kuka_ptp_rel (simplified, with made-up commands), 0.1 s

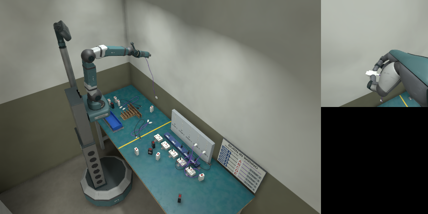R joints -11 -4 111 16 60, 602 145 640, 39 61 -69, 84 -54 0, 4, tips 17 33 107, 19 59 109, 6 45 63. Torso joints 819. Base. Camera -211 -1524 1617, 38 66 -65, 87 -50 1

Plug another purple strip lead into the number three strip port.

PTP_REL {A1 0.09, A2 -0.05, A3 -0.01, A4 0.08, A5 -0.04}
GRIP(0.0)
SET_base({forward 10.6, left 0.1, turn_left 0.83})
